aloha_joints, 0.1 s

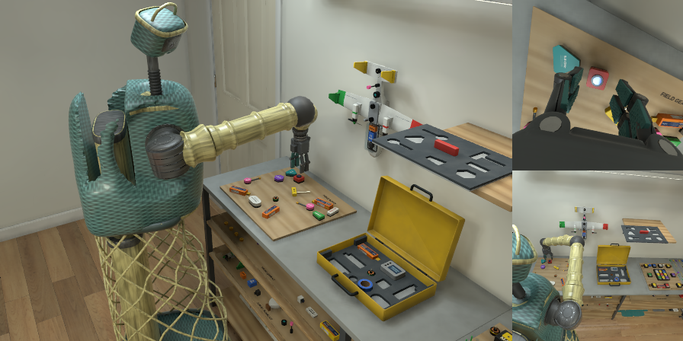R joints 99 -13 58 72 -70 -61 53, 695 338 97, 1 0 -100, 42 -91 0, 58. Torso joints 792. Base. Camera 80 -1703 1188, 17 87 -46, 98 -20 -2
[1.727, -0.233, 1.011, 1.257, -1.214, -1.065, 0.925, 0.52, 0.792, 0.000, 0.000, 0.000]

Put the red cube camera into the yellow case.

[1.699, -0.240, 0.990, 1.247, -1.229, -1.043, 0.907, 0.52, 0.792, 0.000, 0.000, 0.000]
